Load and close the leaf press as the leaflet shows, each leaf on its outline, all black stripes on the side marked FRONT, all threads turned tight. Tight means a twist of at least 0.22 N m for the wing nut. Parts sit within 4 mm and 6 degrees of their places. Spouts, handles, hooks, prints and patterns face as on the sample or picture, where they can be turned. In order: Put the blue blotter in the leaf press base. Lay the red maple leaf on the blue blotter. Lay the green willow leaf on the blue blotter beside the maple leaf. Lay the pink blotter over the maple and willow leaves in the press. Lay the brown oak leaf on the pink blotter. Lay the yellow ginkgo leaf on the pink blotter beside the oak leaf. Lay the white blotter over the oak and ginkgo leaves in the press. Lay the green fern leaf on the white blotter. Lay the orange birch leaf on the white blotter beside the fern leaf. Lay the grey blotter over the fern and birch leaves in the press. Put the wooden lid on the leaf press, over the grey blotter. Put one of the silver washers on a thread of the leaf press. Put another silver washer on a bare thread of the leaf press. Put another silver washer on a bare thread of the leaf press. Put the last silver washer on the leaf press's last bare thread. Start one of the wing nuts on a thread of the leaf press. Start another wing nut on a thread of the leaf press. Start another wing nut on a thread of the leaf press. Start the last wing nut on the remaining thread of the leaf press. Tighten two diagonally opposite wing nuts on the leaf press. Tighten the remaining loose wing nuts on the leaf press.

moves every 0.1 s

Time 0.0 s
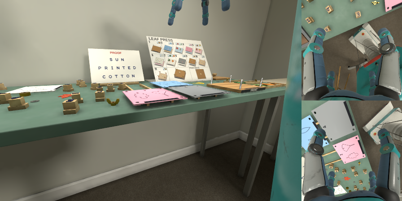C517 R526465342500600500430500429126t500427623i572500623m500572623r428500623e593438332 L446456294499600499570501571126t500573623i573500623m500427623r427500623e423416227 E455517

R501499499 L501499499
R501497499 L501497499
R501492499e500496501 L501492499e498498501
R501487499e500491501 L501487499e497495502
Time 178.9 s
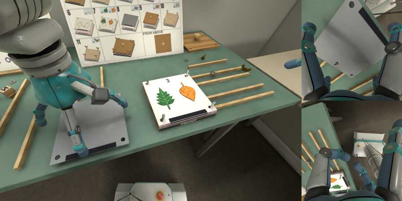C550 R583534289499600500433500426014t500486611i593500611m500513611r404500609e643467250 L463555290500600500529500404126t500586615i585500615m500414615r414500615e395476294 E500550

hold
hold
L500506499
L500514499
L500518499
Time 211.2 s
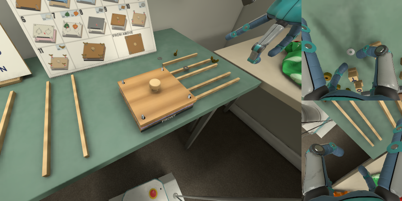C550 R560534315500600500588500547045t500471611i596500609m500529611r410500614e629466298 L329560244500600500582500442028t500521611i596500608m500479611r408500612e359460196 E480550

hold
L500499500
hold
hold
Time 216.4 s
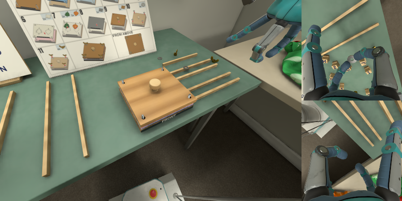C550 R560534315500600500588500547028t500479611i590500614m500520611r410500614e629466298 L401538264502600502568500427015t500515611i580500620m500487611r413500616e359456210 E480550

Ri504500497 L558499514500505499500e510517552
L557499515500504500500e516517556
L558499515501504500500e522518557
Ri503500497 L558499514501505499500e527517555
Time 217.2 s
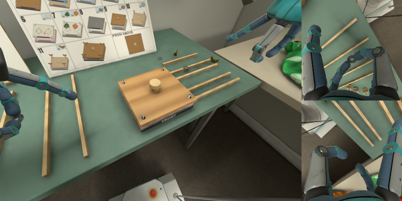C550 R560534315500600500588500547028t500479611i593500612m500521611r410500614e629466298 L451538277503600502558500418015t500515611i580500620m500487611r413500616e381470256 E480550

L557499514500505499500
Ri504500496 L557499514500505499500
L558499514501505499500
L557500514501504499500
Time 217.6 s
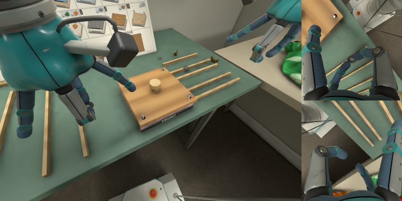C550 R560534315500600500588500547028t500479611i592500612m500521611r410500614e629466298 L476538284504600502551500414015t500515611i580500620m500487611r413500616e403474271 E480550

L551508512500504500500
L541517510500503500500
L524522506501502499500
L509522501
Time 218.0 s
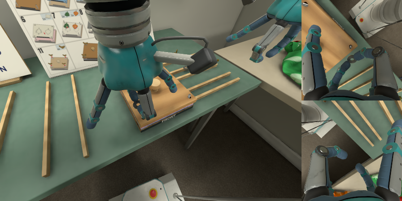C550 R560534315500600500588500547028t500479611i592500612m500521611r410500614e629466298 L494545288504600502548500412015t500515611i580500620m500487611r413500616e420479276 E480550

L501516499
L500509499500500500500
L500504500
hold
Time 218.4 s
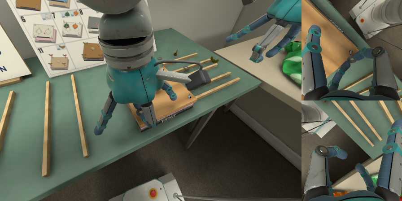C550 R560534315500600500588500547028t500479611i592500612m500521611r410500614e629466298 L494550288505600502547500412015t500515611i580500620m500487611r413500616e421482276 E480550

hold
hold
L500500501
L501503502
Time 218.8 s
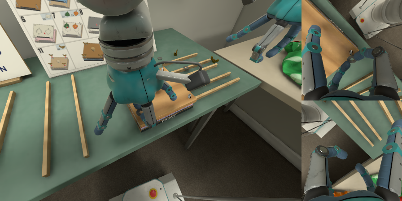C550 R560534315500600500588500547028t500479611i592500612m500521611r410500614e629466298 L494550289505600502547500412015t500515611i580500620m500487611r413500616e421482276 E480550

L501505502
L501506500
L501505499
L500504499
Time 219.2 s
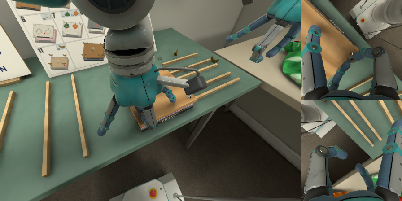C550 R560534315500600500588500547028t500479611i592500612m500521611r410500614e629466298 L494553289505600502547500412015t500515611i580500620m500487611r413500616e422483276 E480550

L500504500
L500504500
L500504499
L500503499
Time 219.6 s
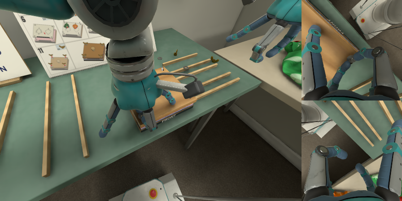C550 R560534315500600500588500547028t500479611i592500612m500521611r410500614e629466298 L494555289505600502547500412014t500514611i580500620m500487611r413500616e422485275 E480550

hold
L500500499
hold
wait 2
Lt500499499i499500500m500501499
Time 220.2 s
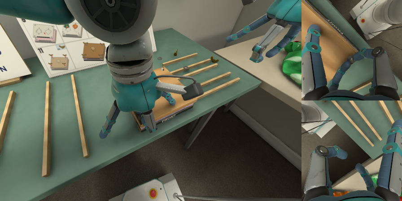C550 R560534315500600500588500547028t500479611i592500612m500521611r410500614e629466298 L494556289505600503547500412014t500514611i581500619m500487611r413500616e422485275 E480550

Lt500501500i499500500m500499500
Lt500502500i499500500m500498500
Lt500504500m500496500
Lt500505500i499500501m500495500
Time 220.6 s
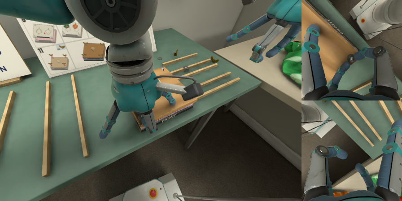C550 R560534315500600500588500547028t500479611i592500612m500521611r410500614e629466298 L494556289505600502547500412018t500517611i581500619m500485611r413500616e422485275 E480550

Li500500501
Li499500501m500497500
hold
hold
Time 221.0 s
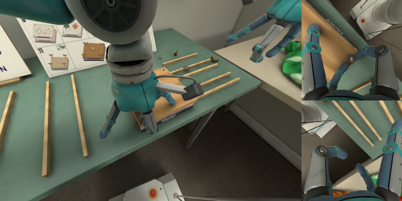C550 R560534315500600500588500547028t500479611i592500612m500521611r410500614e629466298 L494556289505600502547500412025t500520611i581500619m500481611r413500616e422485275 E480550

hold
Li498500501
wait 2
R493500507500496500500 L501490500
R484501516500490500500 L501479500
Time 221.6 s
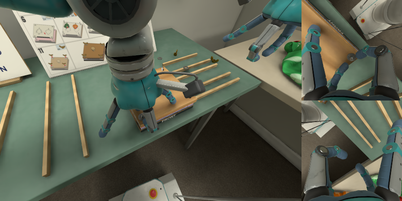C550 R558535317500600500586500550028t500479611i592500612m500521611r410500614e628467300 L495553289505600502547500412025t500520611i580500620m500481611r413500616e422484276 E480550

R475502526500484500500 L500466500i504500498r497500498
R467502533500479500500 L497457499i510500494m500499500r495500496
R462502539500475500500 L488451496500499500500i511500493
R459503542501473500500 L478452492i510500493
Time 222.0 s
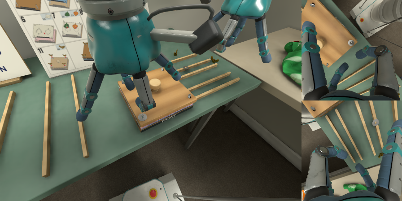C550 R545536329500600499569501572028t500479611i592500612m500521611r410500614e615476311 L492538288505600503548500412026t500520611i587500616m500481611r410500614e418474277 E480550

R457503544501472500500 L465463486500498501500i508500494r497500497
R457504543500472500500 L454478482499497501500i506500495
R458503543500473500500 L448490481499496501500r496500497
R458504543501473500500 L446496480499496501500
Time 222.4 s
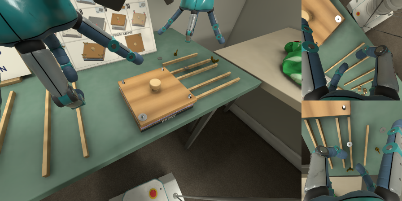C550 R524538351500600499529501596028t500479611i592500612m500521611r410500614e594481322 L471527281504600502552500415026t500520611i595500610m500480611r410500614e400467271 E480550

R459508543501473500500 L446498480499497501500
R461514541501474500500 L446499480499497501500r497500497
R470527532501479500500 L446500480499496501500r497500497
R480538522501485500500 L446499479500496501500r497500497
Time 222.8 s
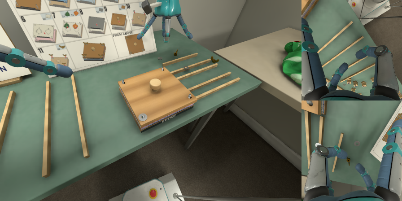C550 R508547366500600499495501600028t500479611i592500612m500521611r410500614e571483326 L447527272503600501557500417026t500520611i595500610m500480611r408500612e379465254 E480550

R490538512501492501500 L446498479500497501500r498500498
R497531504 L446499480499497501500
R501519500 L446499480499496502500
R501510500501500500500 L446499480499496502500r498500498
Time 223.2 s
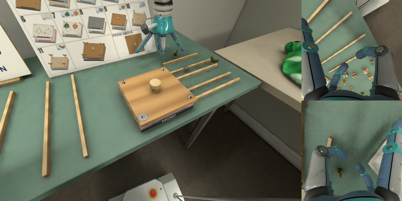C550 R506559368500600499491501600028t500479611i592500612m500521611r410500614e562489324 L427527265501600501560500420026t500520611i595500610m500480611r409500613e364460229 E480550

R501504500 L446499480499497501500r498500498
L448500480500497501500e491479440
L457506483500497501500r497500497e497484455
L468514488
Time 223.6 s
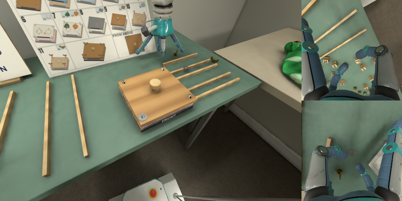C550 R507560368500600500491500600028t500479611i592500612m500521611r410500614e562490324 L404529256500600500564500423026t500520611i595500610m500480611r410500614e359452205 E480550

L482516494499499501500
L493514498
L499507499
hold
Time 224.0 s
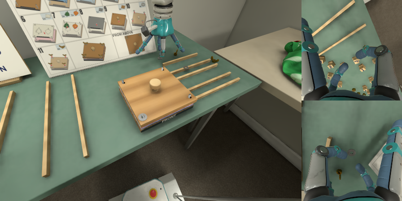C550 R507560368500600500491500600028t500479611i592500612m500521611r410500614e562489324 L400534255500600500564500424026t500520611i595500610m500480611r410500614e359453202 E480550

hold
hold
R500506498 L501499500
R499512497
R499514497
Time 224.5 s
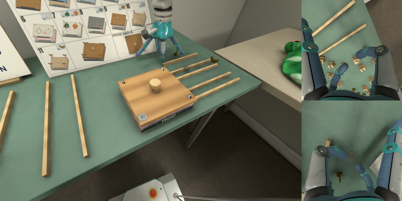C550 R507562368500600500491500600028t500479611i592500612m500521611r410500614e561491323 L400534255500600500564500424026t500520611i595500610m500480611r410500614e359454202 E480550

R500510499 L500499499
hold
hold
R500499499r496500496
Rr495500496
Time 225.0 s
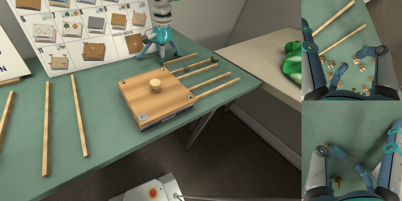C550 R506566367500600500491500600028t500479611i592500612m500521611r410500613e560492323 L400534255500600500564500424026t500520611i595500610m500480611r410500614e359454202 E480550

Rr494500495
Ri504500496
Ri505500496r496500496
R500501500i505500495r498500498
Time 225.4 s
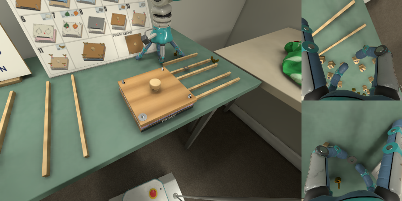C550 R506566367500600500491500600028t500479611i593500612m500521611r404500609e560492323 L400534255500600500564500424026t500520611i595500610m500480611r410500614e359454202 E480550

Rt500505500i504500497m500495500r499500499
R500500499
hold
R501501499t500504500m500495500
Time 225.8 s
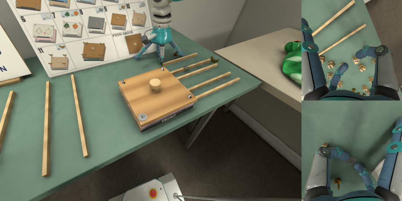C550 R506566368500600500491500600019t500484611i596500609m500517611r405500610e560492322 L400534255500600500565500424026t500520611i595500610m500480611r410500614e359454202 E480550

Rm500495500
R501501499t500503500
Rt500499500m500499500
R501502499t500501499i498500502m500496498r500500499
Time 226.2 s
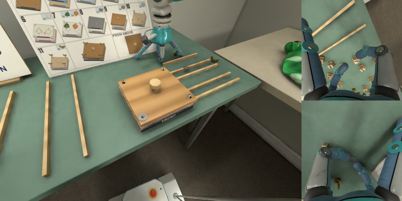C550 R506566368500600500491500600015t500485611i596500608m500514611r405500610e560492323 L400534255500600500564500424026t500520611i595500610m500480611r410500614e359454202 E480550

Rt500502498i495500504m500495497r503500502
Rt500503498r505500504
Ri495500504r505500504
Ri495500504
hold
R500502499i495500504r504500503
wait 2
